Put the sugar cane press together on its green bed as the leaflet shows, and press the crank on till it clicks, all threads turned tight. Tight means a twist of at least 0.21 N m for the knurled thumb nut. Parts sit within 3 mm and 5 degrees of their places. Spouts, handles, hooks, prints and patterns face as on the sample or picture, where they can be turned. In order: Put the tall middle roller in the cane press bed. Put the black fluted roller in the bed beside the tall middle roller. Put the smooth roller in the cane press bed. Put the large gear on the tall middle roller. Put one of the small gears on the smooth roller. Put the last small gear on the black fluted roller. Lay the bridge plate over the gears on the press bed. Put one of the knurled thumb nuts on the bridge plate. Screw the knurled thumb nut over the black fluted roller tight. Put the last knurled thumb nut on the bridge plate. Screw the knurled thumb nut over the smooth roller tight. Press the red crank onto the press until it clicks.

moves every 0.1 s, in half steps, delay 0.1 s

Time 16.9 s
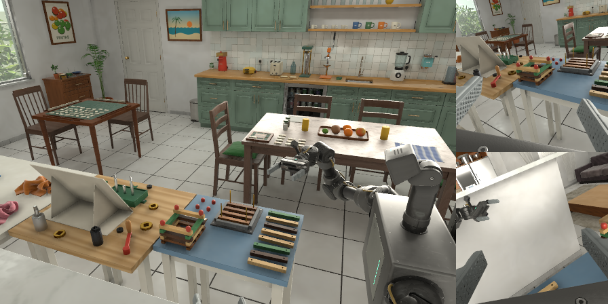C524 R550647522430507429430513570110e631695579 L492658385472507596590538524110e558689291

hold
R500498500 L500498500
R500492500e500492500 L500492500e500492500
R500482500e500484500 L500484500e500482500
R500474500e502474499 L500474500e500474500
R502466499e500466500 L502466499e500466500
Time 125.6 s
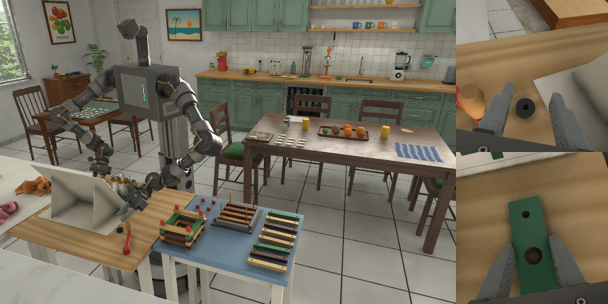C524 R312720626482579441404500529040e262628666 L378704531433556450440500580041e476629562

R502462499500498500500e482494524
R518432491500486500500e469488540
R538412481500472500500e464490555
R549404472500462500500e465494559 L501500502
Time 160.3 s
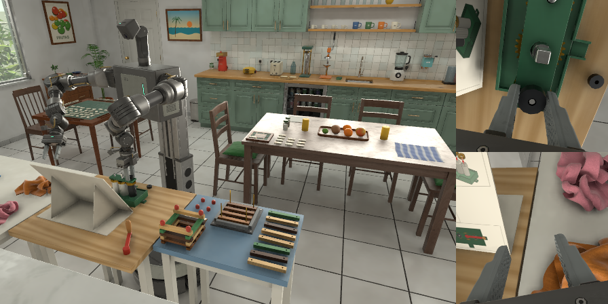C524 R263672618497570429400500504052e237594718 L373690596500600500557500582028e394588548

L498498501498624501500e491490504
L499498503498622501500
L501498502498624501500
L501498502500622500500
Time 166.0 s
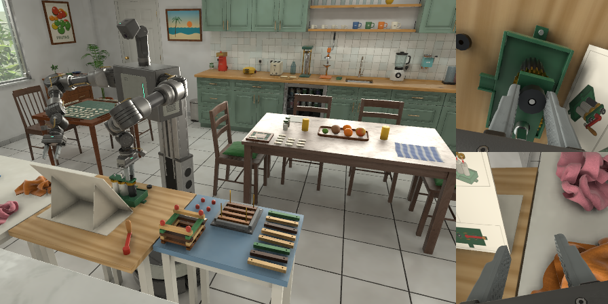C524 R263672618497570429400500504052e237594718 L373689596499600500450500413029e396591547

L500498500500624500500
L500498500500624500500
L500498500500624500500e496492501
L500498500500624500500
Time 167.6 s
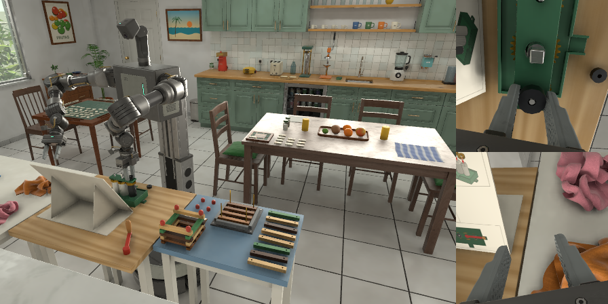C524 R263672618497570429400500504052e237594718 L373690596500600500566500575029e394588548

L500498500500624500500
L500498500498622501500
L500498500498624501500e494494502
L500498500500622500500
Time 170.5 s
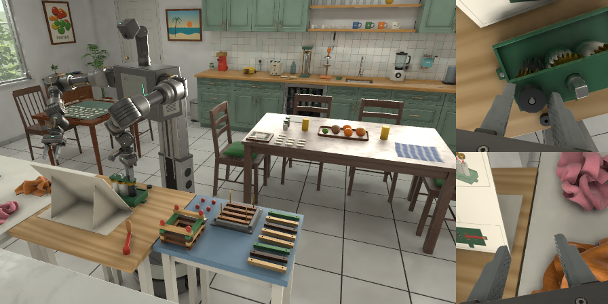C524 R263672618497570429400500504052e237594718 L373689596500600500423500564039e395589548

L500500500500376500500e504506499
L500500500500376500500
L500500500500376500500e497500503
L500500500500378500500
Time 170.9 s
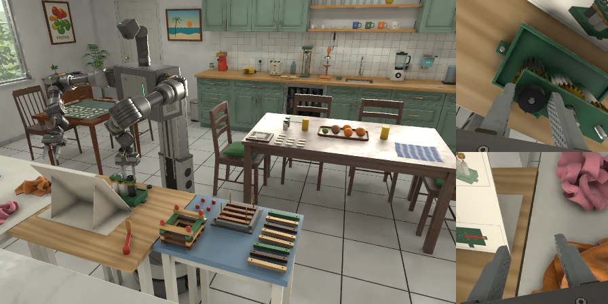C524 R263672618497570429400500504052e237594718 L373689596500600500401500486039e396590547

L500498500500378500500
L500498500500386500500
L502500499500398500500e499500503
L500500500500434500500
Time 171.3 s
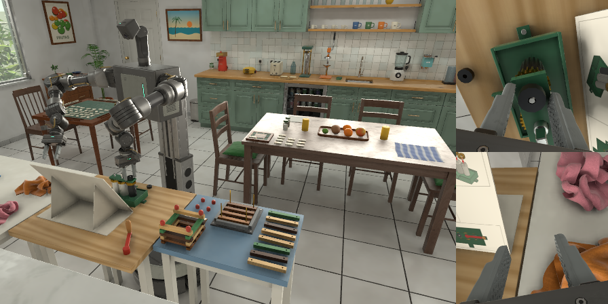C524 R263672618497570429400500504052e237594718 L373689596500600500439500421039e396590547

L500500500
hold
L500500500500500500461
hold
hold
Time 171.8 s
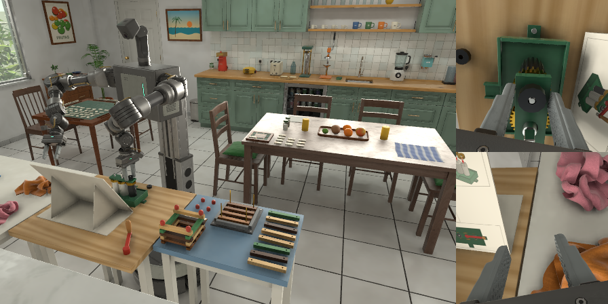C524 R263672618497570429400500504052e237594718 L373689596500600500450500413039e396590547

hold
hold
hold
L500500500500506500500
L500500500500538500500
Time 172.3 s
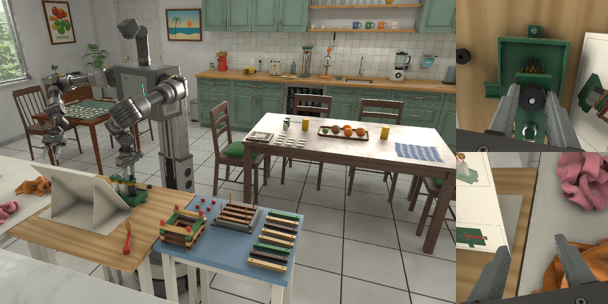C524 R263672618497570429400500504052e237594718 L373689596500600500450500413028e396590547

L500500500500576500500
L500500500500604500500
L500500500500618500500e495496504
L500500500500624500500
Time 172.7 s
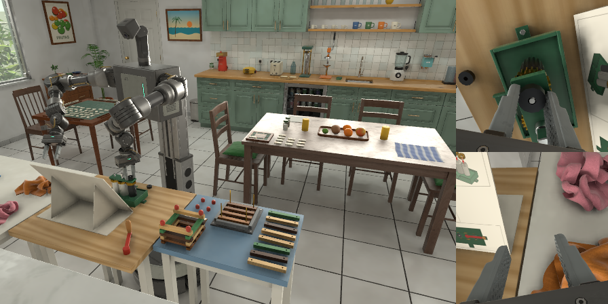C524 R263672618497570429400500504052e237594718 L373689596500600500413500450028e396590547

L500500500500624500500
L500500500498622501500
L500500500498624501500e494496502
L500500500500624500500
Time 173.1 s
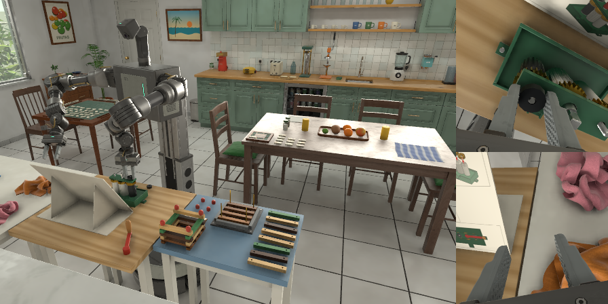C524 R263672618497570429400500504052e237594718 L373689596500600500405500531028e395590548

L500500500500622500500
L500500500500622500500e494490502
L500500500500622500500
L500500500500616500500
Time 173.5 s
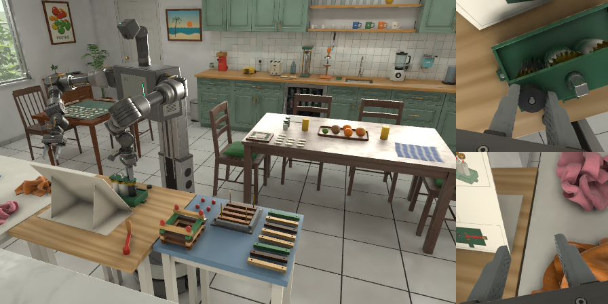C524 R263672618497570429400499504052e237594718 L373689596500600500458500591028e394588548

L498500501500604500500
L498498501500566500500
L501498502500530500500
hold
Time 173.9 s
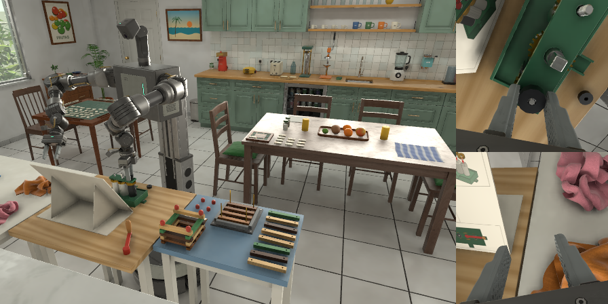C524 R263672618497570429400500504052e237594718 L373689596500600500514500599029e394588548

hold
L503500501500502500512
hold
hold
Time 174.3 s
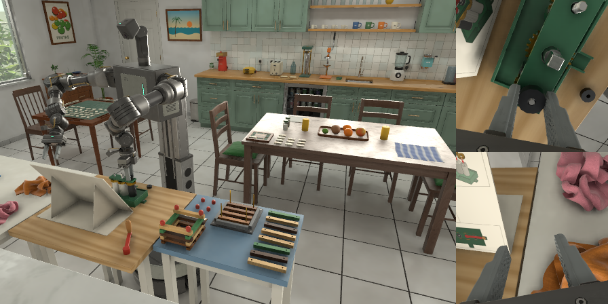C524 R262672618497570429400500504052e237594718 L373689596500600500515500599038e394588548

hold
R504502500 L499496498
R526506501500494500500 L499484498
R555514502500486500500 L502470493499498503500
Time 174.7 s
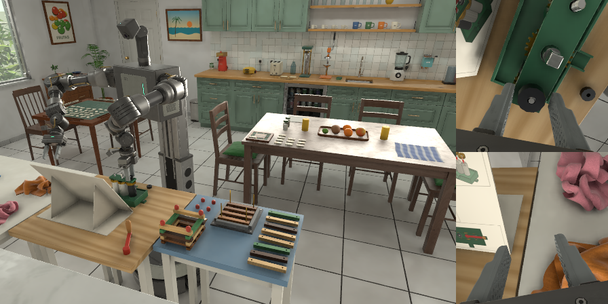C524 R264672618497570429400500503052e237594717 L373688596500600500516500599041e395587548

R584522506500480500500 L512464471501492514500
R604526508500476500500 L526466447504486526500
R614528507500472500500 L536472428504480533500
R620528504500472500500e508538456 L536478423503480535500
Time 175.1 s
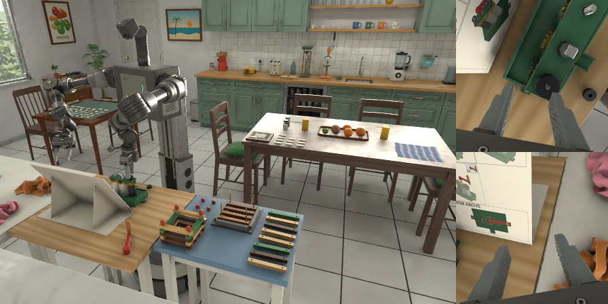C524 R282677619509570430401500487052e238600712 L377682587486599501508500600041e416584540

R618528505500472500500 L535482424501480536500
R613530509500472500500 L533484425499480535500e705518512
R610530511500472500500 L531482426499478535500e696516533
R612530512500472500500 L531484426497478536500
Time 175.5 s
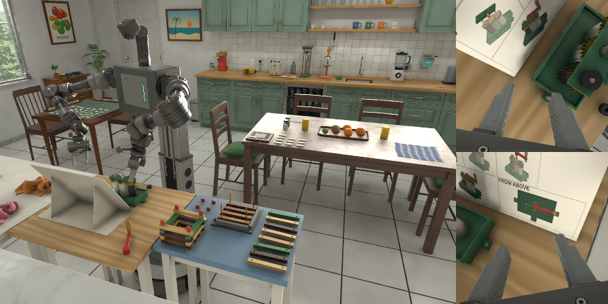C524 R305683620521571432405499469052e241609703 L383678572463593498494500600041e456587541

R614530511499472498500 L534484422497480536500
R615528508499472498500 L537482419494480535500
R613530509500472500500 L535482420494480535500
R611530510500472500500e540546433 L534482422492480533500
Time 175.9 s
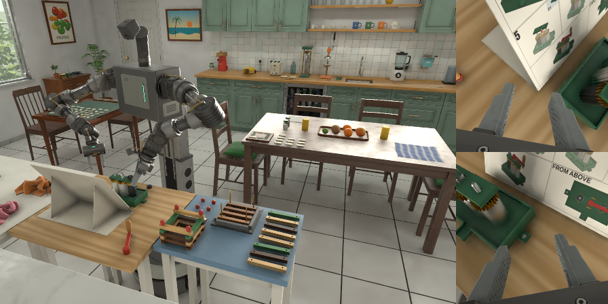C524 R328689622534570438413499452052e246620692 L390675556443582489480500598041e485590554

R611530510502472499500e546544430 L529484433492482529500
R611530510502472499500e550544431 L524486446492486524500
R613530509500472500500e556550435 L514492469495492515500
R611530510500472500500e560546435
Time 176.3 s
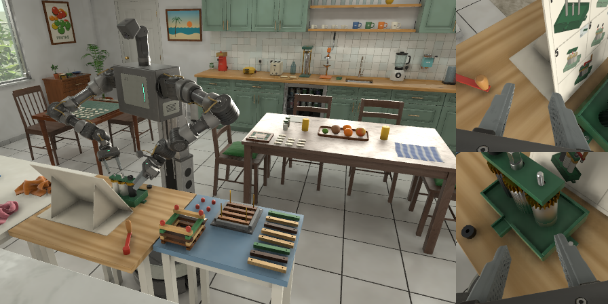C524 R350695624545571446423500436052e256629679 L395672545432571479471500596041e496590562

R610530511500474500500e565542436
R610528511500474500500
R610530512500472500500
R607526509500474500500 L500500500
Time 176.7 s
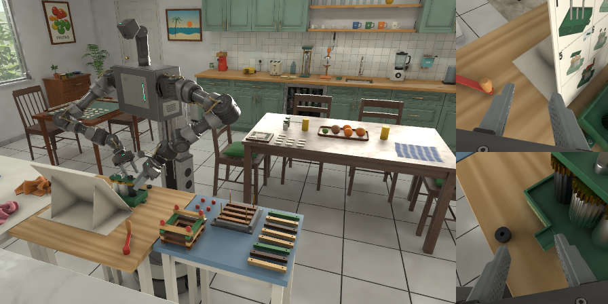C524 R372701625554571455436500423052e270637666 L395672545432570479470500596041e496590562

R590524510500478500500
R568516508500484500500
R535510506502490499500
R512502504
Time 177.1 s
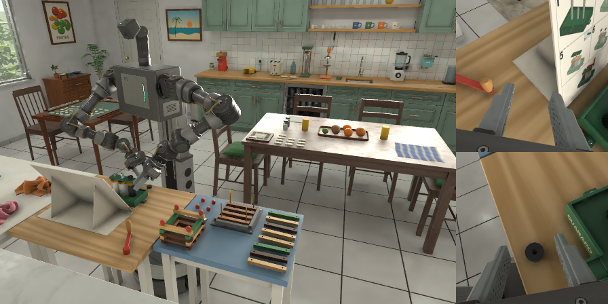C524 R386705627559571462446500416052e280642659 L395672545432570479470500596041e496590562

hold
hold
hold
R508524493
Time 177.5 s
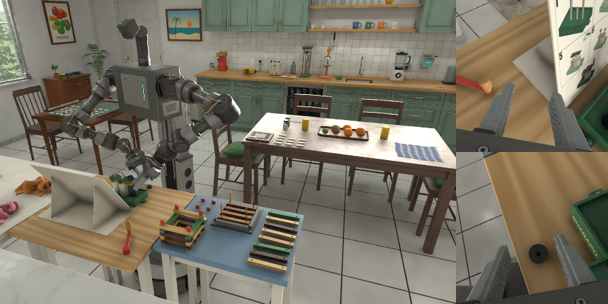C524 R386704627560571462446500416052e280642659 L395672545432570479470500596041e496590562

R516550487498500501500
R516566487
R508564493
R503550497
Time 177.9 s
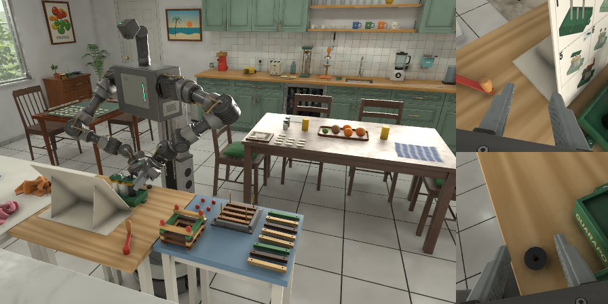C524 R389715625560571462447500415052e285647661 L395672545432570479470500596041e496590562

R502532499
R502514499
R500506500
hold
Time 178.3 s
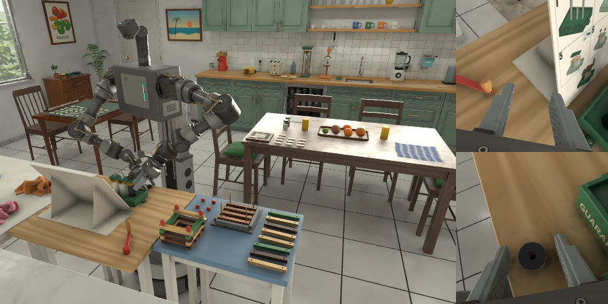C524 R389720625560571462446500416052e287649662 L395672545432570479470500596041e496590562

R499500503500500500460
R498498501500500500460
R498498501500500500460
R500500500
R500500500500500500462
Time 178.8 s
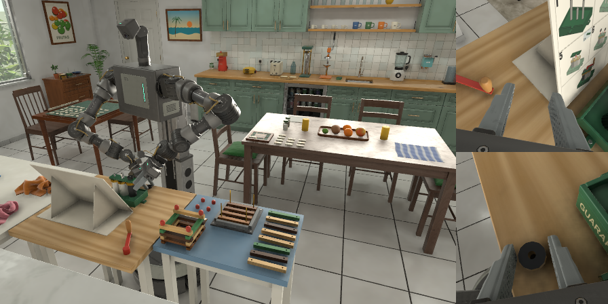C524 R389720625560571462446500416030e287649662 L395672545432570479470500596041e496590562

hold
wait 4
R500484500
R497464499e489480483
R486434491500498500500
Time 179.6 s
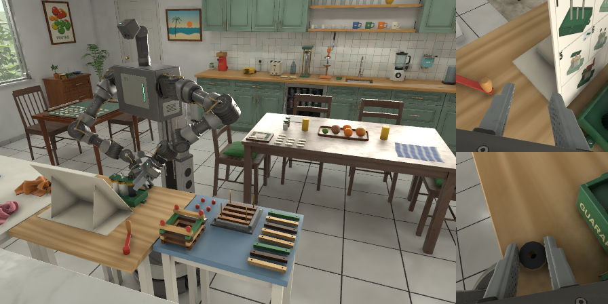C524 R389718625560571462447499416029e286648661 L395672545432570479470500596041e496590562

R472412483500496500500
R457400474500494500500
R450400470500492500500
R444404468500490500500
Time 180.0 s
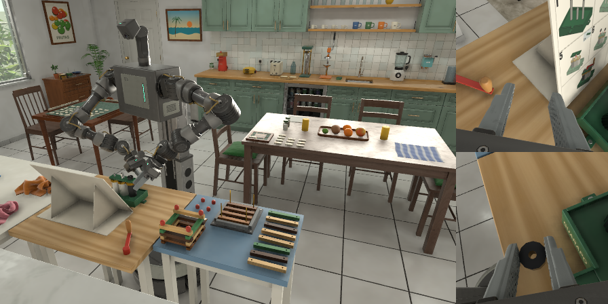C524 R383701621560571463449499414029e277633654 L395672545432570479470500596041e496590562

R444408466502490499500e450394470
R435414461502488499500e450392481
R427426456500488500500e448398495
R416458451500486500500e453424512
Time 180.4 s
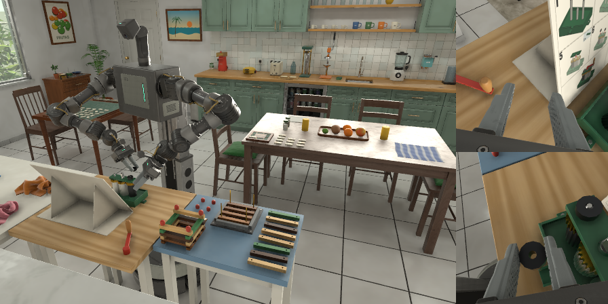C524 R371683614563571468455500411029e266613651 L395672545432570479470500596041e496590562

R413488448500486500500e462450519
R421506454500488500500e471470520
R441512465499490498500e487484510
R469510480e493492505
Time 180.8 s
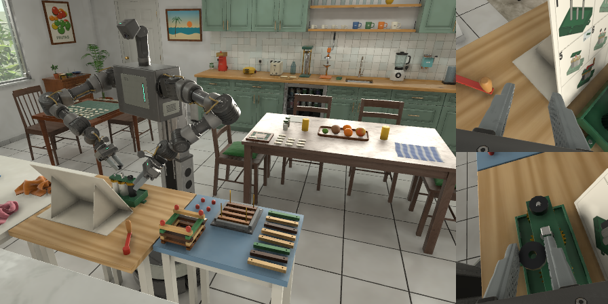C524 R355680605566571474463500407029e261605654 L395672545432570479470500596041e496590562

Re498498501
hold
hold
hold
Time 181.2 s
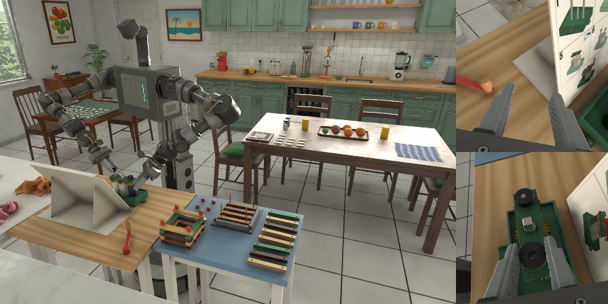C524 R352682603567570475465500406029e260605654 L395672545432570479470500596041e496590562

R498504501501500502500
R498512501
R501520502
R501524502
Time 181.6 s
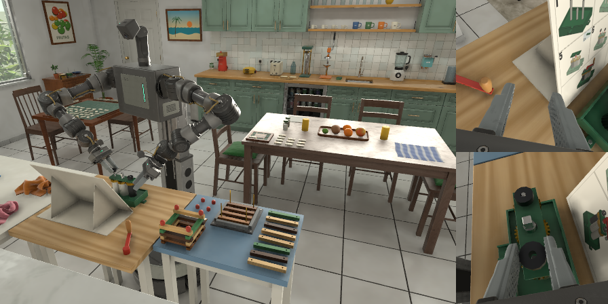C524 R352683603566571475465500406029e261606654 L395672545432570479470500596041e496590562

R501522502498500501500
R500516500
hold
hold
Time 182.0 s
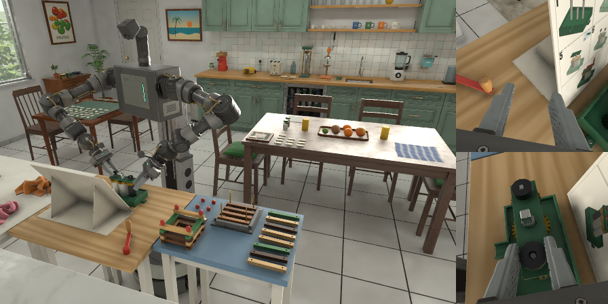C524 R352687603566571475465499406029e262609654 L395672545432570479470500596041e496590562

R497502499
hold
hold
R497502499500500500512
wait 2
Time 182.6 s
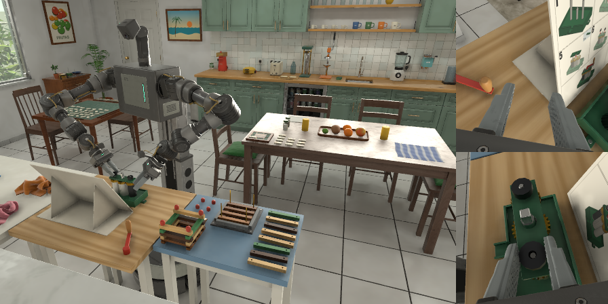C524 R352687603566571475465499406038e261609654 L395672545432570479470500596041e496590562

hold
R503500501501500504500
R503500501505500513500
R503500501509500522500
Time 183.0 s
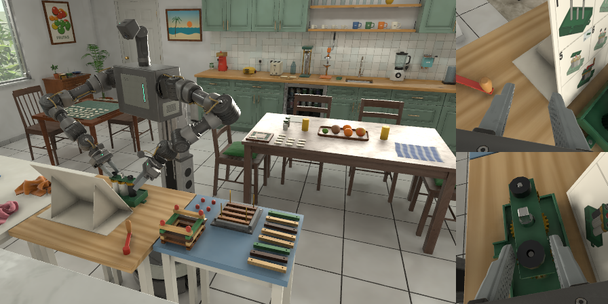C524 R352687603565572475465500406041e262608652 L395672545432570479470500596041e496590562

R502500499510500531500
R502500499511500532500
R502500499513500533500
R500502500514500535500
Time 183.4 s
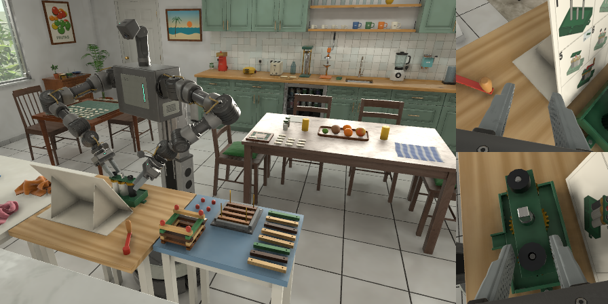C524 R353687603550585481465499406041e271599641 L395672545432570479470500596041e496590562

R498502501514500535500
R496502501512500536500
R494502502514500535500
R493500503514498535500
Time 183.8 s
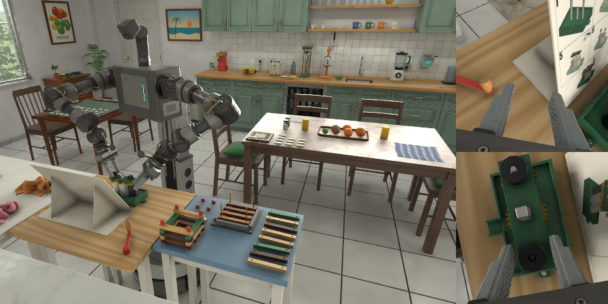C524 R352688603528595489465499406041e285590630 L395672545432570479470500596041e496590562

R491502504514500535500
R491500504511500532500
R493500503508500527500e561498476
R494500502505500519500e538510487
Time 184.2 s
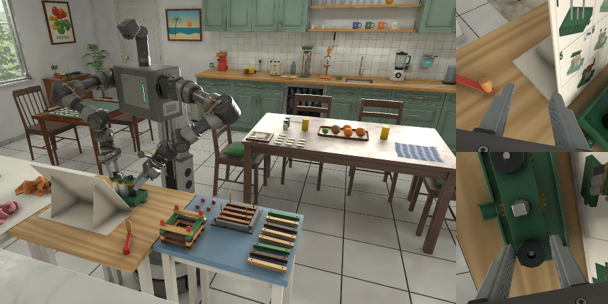C524 R350688604506600498465500406041e299586623 L395672545432570479470500596041e496590562

R497502503504500509500
hold
hold
hold
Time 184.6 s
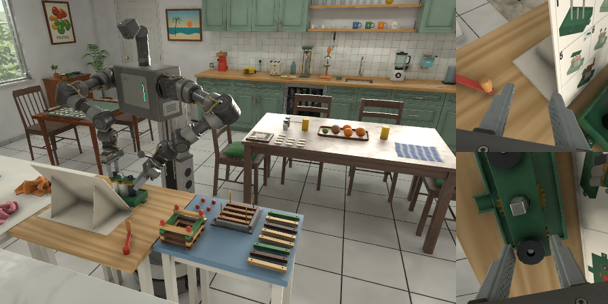C524 R350688604500600500465500406041e301588623 L395672545432570479470500596041e496590562

R503500501
R503500503500500500460
hold
hold
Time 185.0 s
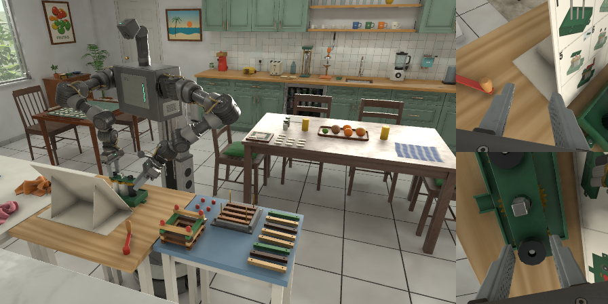C524 R350688604500600500465500406030e302588623 L395672545432570479470500596041e496590562

R500500500
hold
R501504502
R501506502
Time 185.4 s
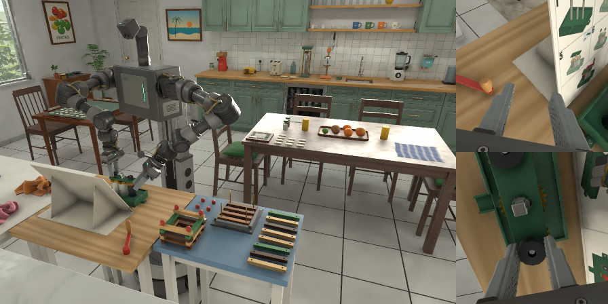C524 R350688604500600500465500406029e302588623 L395672545432570479470500596041e496590562

R501508502
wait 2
R501508502502532499500
R501508502502568499500
R501508502500600500500
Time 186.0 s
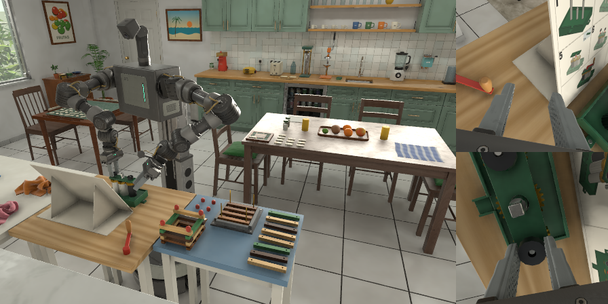C524 R350688604500600500447500415029e301589623 L395672545432570479470500596041e496590562

R501508502500614500500
R501508502499624498500
R501508502499624498500e490532508
R501508502500624500500e497514503
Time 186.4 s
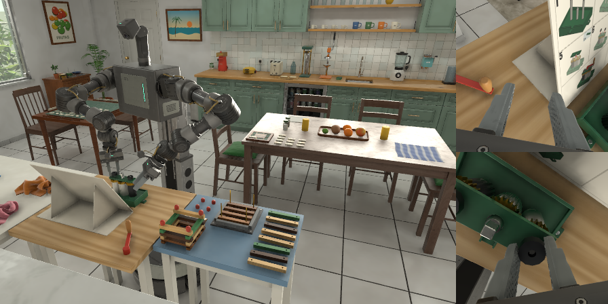C524 R350688604500600500402500478029e299595624 L395672545432570479470500596041e496590562

R501508502500624500500e499512503
R501508502500626500500e502502499
R501508502500626500500e502504499
R501506502500626500500e500500500
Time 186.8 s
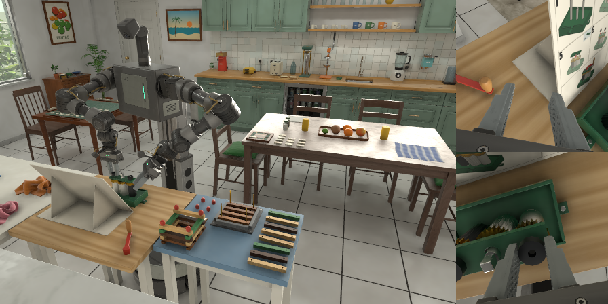C524 R350688604500600500418500558029e299595624 L395672545432570479470500596041e496590562

R501506502500624500500e497510503
R503506501500624500500e502502499
R503506501500624500500e502502499
R503506501500624500500e502504499
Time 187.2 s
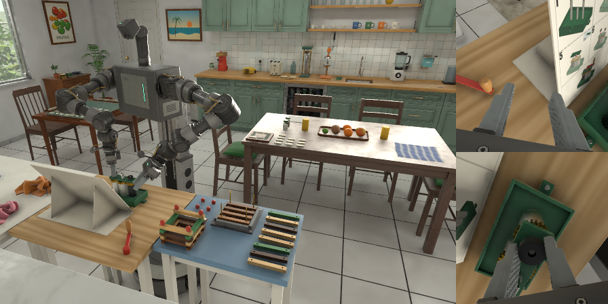C524 R350688604500600500487500599029e299595624 L395672545432570479470500596041e496591562

R503506501500626500500e499506503
R503506501500626500500e499508503
R503506501500624500500e504498499
R502506499500624500500
